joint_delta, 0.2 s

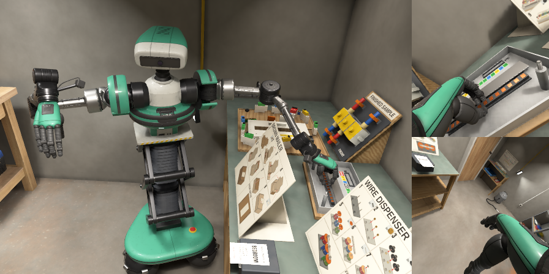R joints 36 85 10 112 86 -93 21, 431 -406 310, 0 0 -100, 100 0 0, 96, tips 15 -12 123, 21 106 124, 4 106 125, -13 107 122, -28 104 102. L joints 104 74 -112 82 44 -63 89, 554 596 45, 11 15 -98, -46 -87 -18, 8, tips 15 -34 125, 23 -57 125, 5 -57 125, -10 -43 56, -22 -42 51. Torso joints 238. Base. Camera 1377 -211 826, -83 27 -49, 29 96 3

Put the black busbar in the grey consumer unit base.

R500498502500499499500500 L501499500501501498500501t500501500i500499500m500499500r500500500l500500500
